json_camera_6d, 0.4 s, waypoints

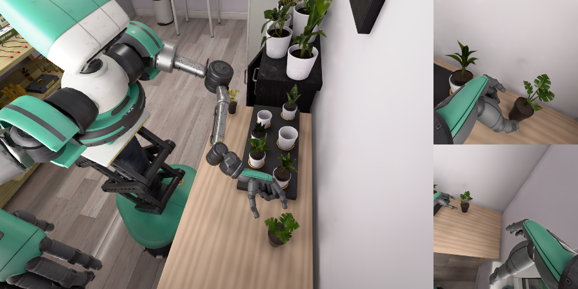R -234 161 351, 14 51 85, 84 39 -37, 96, tips 15 -12 123, 21 106 124, 4 106 125, -13 107 122, -28 104 102. L 155 186 645, 27 96 -10, -96 26 -12, 48, tips 15 -3 125, 14 -90 126, 7 -44 74, -10 -40 66, -21 -39 60. Camera 723, -7 -61 -79
{"right": {"position": [-0.234, 0.161, 0.351], "rotation": [0.516, -0.772, 0.372, 0.845, 0.385, -0.372], "gripper": 0.096, "thumb": [0.015, -0.012, 0.123], "index": [0.021, 0.106, 0.124], "middle": [0.004, 0.106, 0.125], "ring": [-0.013, 0.107, 0.122], "little": [-0.028, 0.104, 0.102]}, "left": {"position": [0.155, 0.186, 0.645], "rotation": [0.089, -0.128, -0.988, -0.957, 0.262, -0.120], "gripper": 0.048, "thumb": [0.015, -0.003, 0.125], "index": [0.014, -0.090, 0.126], "middle": [0.007, -0.044, 0.074], "ring": [-0.010, -0.040, 0.066], "little": [-0.021, -0.039, 0.060]}}

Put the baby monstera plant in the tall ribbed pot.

{"right": {"position": [-0.234, 0.161, 0.352], "rotation": [0.515, -0.772, 0.372, 0.845, 0.385, -0.372], "gripper": 0.096, "thumb": [0.015, -0.012, 0.123], "index": [0.021, 0.106, 0.124], "middle": [0.004, 0.106, 0.125], "ring": [-0.013, 0.107, 0.122], "little": [-0.028, 0.104, 0.102]}, "left": {"position": [0.171, 0.240, 0.623], "rotation": [0.088, -0.128, -0.988, -0.958, 0.261, -0.120], "gripper": 0.048, "thumb": [0.015, -0.003, 0.125], "index": [0.014, -0.090, 0.126], "middle": [0.007, -0.044, 0.074], "ring": [-0.010, -0.040, 0.066], "little": [-0.021, -0.039, 0.060]}}
